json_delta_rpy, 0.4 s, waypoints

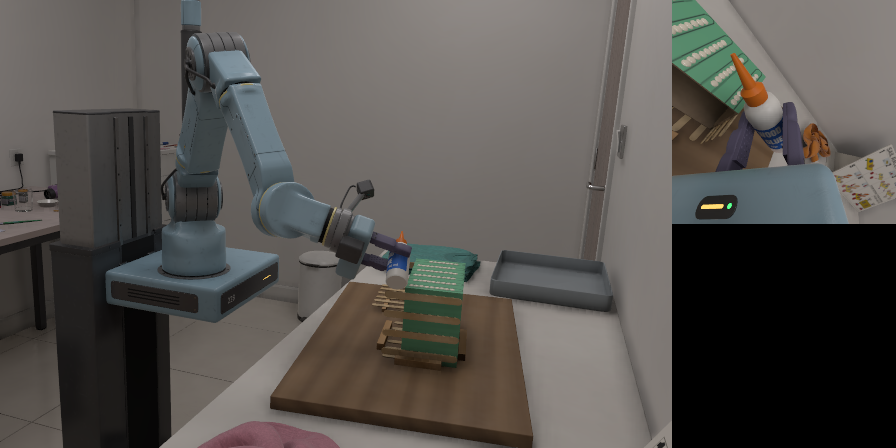R 623 -308 211, 93 23 -28, 36 -42 83, 32. Base. Camera 823 -1197 451, -32 92 -22, 94 34 4

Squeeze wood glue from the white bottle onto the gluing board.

{"arm": {"position": {"x": -8.2, "y": -46.9, "z": -27.7}, "rotation": {"roll": 30.3, "pitch": 3.1, "yaw": -9.8}, "grip": 0.42}, "base": {"forward": 0.0, "left": 0.1, "turn_left": 0.0}}
